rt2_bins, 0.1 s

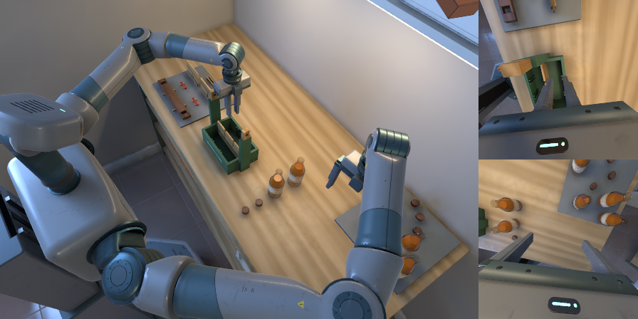R 630 -401 268, 0 0 -100, 0 -100 0, 128. L 644 155 158, -1 0 -100, 99 -12 -1, 25. Base. Camera 150 -495 1034, 35 43 -83, 78 -63 0

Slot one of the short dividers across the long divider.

0 128 128 128 128 128 128 0 136 145 130 128 128 128 202 128 128 128
